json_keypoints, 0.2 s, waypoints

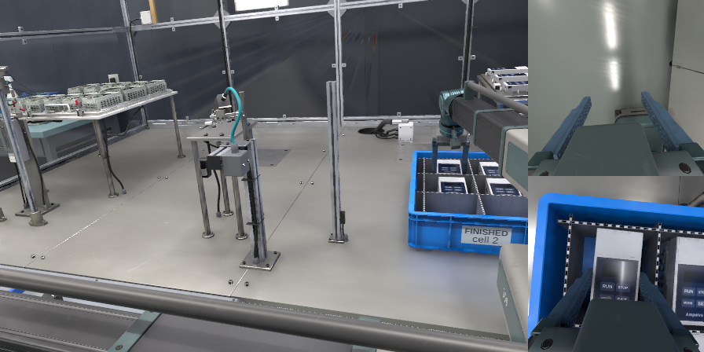R 187 -973 78, -1 -35 -94, -100 1 1, 69. L 793 169 63, 0 0 -100, 0 -100 0, 80. Camera 274 375 542, 34 -88 -33, -94 -33 -9
{"right": {"points": [188.6, -930.6, 190.5, 231.7, -973.7, 77.9, 142.4, -972.5, 78.7]}, "left": {"points": [793.7, 168.6, 183.5, 793.5, 118.7, 63.4, 793.5, 218.7, 63.5]}}

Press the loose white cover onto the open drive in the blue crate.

{"right": {"points": [188.3, -929.9, 185.5, 226.7, -972.9, 73.0, 147.1, -971.9, 73.6]}, "left": {"points": [793.4, 169.5, 177.8, 793.2, 119.5, 57.8, 793.2, 219.5, 57.8]}}
